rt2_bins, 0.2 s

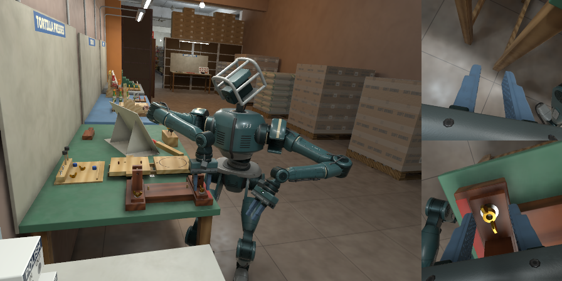R 453 -56 875, 0 0 -100, 51 -86 0, 43. L 415 162 775, 40 -41 -82, -71 -70 0, 28. Base. Camera 1438 218 1387, -93 -24 -29, -27 96 8

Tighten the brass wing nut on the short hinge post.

0 145 124 129 128 128 128 152 128 128 128 128 128 128 190 128 128 128
